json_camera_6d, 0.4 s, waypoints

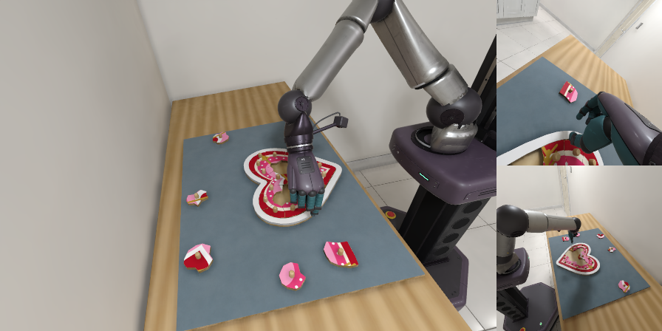R 152 96 623, 11 76 64, 9 64 -77, 15, tips 15 26 125, 15 68 126, 6 43 74, -10 41 65, -22 39 60. Base. Camera 561, -11 -76 -64
{"arm": {"position": [0.152, 0.096, 0.623], "rotation": [0.990, -0.142, -0.002, 0.090, 0.636, -0.766], "gripper": 0.015, "thumb": [0.015, 0.026, 0.125], "index": [0.015, 0.068, 0.126], "middle": [0.006, 0.043, 0.074], "ring": [-0.010, 0.041, 0.065], "little": [-0.022, 0.039, 0.060]}, "base": [0.000, 0.000, 0.000]}

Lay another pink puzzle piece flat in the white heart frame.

{"arm": {"position": [0.196, 0.157, 0.551], "rotation": [0.990, -0.138, -0.009, 0.082, 0.637, -0.766], "gripper": 0.015, "thumb": [0.015, 0.025, 0.124], "index": [0.015, 0.067, 0.126], "middle": [0.006, 0.044, 0.074], "ring": [-0.010, 0.041, 0.066], "little": [-0.021, 0.039, 0.060]}, "base": [0.000, 0.000, 0.000]}
